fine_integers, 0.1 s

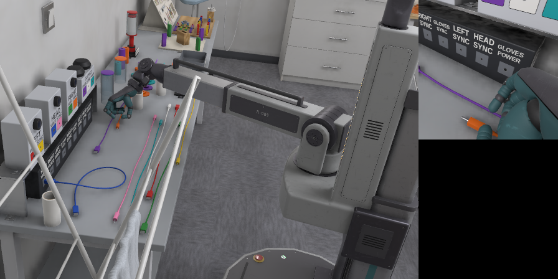R 800 -66 26, -21 44 -87, 90 44 0, 5, tips 18 30 104, 18 66 105, 7 36 86, -9 31 78, -19 32 70. Base. Camera 61 1417 874, 22 -85 -48, -95 -30 10
79987,-6623,2576,-14193,-22729,-3776,534,1755,3032,10408,1794,6559,10504,674,3574,8626,-900,3145,7808,-1853,3243,7020,0,0,0

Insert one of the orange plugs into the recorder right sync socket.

80833,-8396,2573,-14180,-22707,-3764,536,1749,2984,10470,1790,6538,10493,671,3580,8641,-915,3142,7784,-1798,3262,7047,1,1,0
